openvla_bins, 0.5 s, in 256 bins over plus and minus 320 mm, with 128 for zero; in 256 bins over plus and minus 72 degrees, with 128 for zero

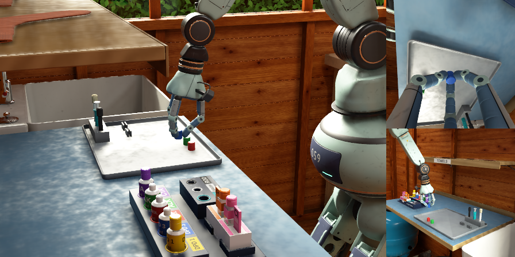R -35 6 1322, -18 95 26, -98 -16 -12, 14, tips 0 -15 146, 13 8 147, -13 7 146. Base. Camera 512, -1 -95 -32

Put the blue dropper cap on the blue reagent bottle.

127 140 75 129 128 126 0 128 128 128 128 128 128 128 128 128 128 128 128
